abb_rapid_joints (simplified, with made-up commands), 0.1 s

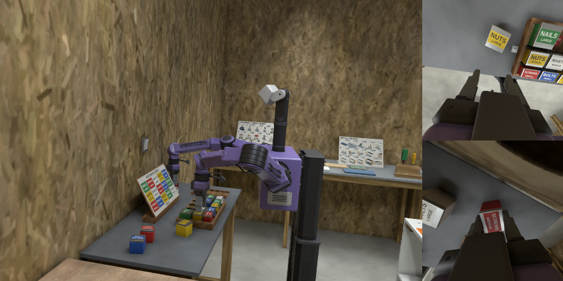R joints 99 39 60 46 -40 -94 1, 638 -423 53, -1 0 -100, 49 -87 0, 45. L joints 147 57 39 129 -42 -88 73, 389 223 141, 0 0 -100, -15 -99 0, 56. Torso joints 741. Base. Camera 232 1721 682, 8 -98 -16, -99 -9 5
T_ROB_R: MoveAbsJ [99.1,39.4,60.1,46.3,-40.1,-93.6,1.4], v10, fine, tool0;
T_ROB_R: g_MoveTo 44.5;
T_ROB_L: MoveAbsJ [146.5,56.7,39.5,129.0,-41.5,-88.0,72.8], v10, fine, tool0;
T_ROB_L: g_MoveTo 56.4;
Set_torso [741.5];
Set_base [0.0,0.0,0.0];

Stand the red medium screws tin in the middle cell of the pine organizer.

T_ROB_R: MoveAbsJ [100.0,39.8,60.0,47.0,-39.8,-94.4,1.9], v40, fine, tool0;
T_ROB_R: g_MoveTo 35.7;
